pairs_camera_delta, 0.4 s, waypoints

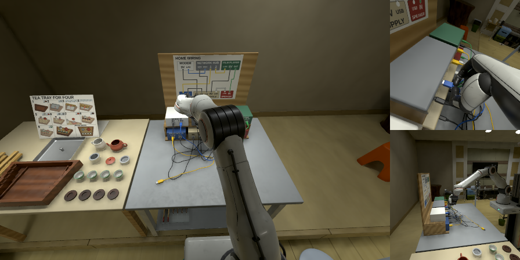R 66 -12 1009, -5 50 86, 100 3 4, 0, tips 23 55 154, 27 76 157, 9 61 95, -14 58 84, -30 58 76. Base. Head -2 42. Camera 794, 0 -74 -67

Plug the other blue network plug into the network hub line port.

position x=-1 y=-7 z=+6 rotation rx=+0.1 ry=-0.2 rz=-0.2 thumb thumb_x=+2 thumb_y=+8 thumb_z=-3 index index_x=+1 index_y=-8 index_z=-4 middle middle_x=+0 middle_y=+1 middle_z=-4 ring ring_x=-1 ring_y=+3 ring_z=-4 little little_x=+0 little_y=+1 little_z=-4 | base forward=+0 left=+0 turn_left=+0.0
